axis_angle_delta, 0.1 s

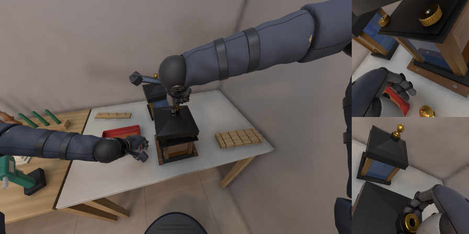R 485 4 281, 0 0 -100, 99 -12 0, 30, tips 15 25 124, 24 70 125, 6 70 125, -11 43 56, -22 42 51. L 411 161 77, 0 0 -100, -97 26 0, 40, tips 15 -19 124, 24 -74 125, 6 -74 125, -10 -40 66, -21 -39 60. Base. Head 0 45. Camera 132 0 590, 71 0 -70, 0 -100 0

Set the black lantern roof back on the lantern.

right position: 0.0 0.1 -0.6; rotation: -0.91 -0.36 0.18 4.3; gripper: 1.4; thumb: 0.2 2.2 -0.7; index: -0.2 -1.5 -0.4; middle: 0.0 -0.9 -0.3; ring: 0.0 0.0 0.0; little: 0.1 -0.1 0.1
left position: 0.0 0.0 0.0; gripper: 3.9; thumb: 0.0 0.0 0.0; ring: 0.0 0.0 0.0; little: 0.0 0.0 0.0
base: 0.0 0.0 0.0
head: 0.0 0.1
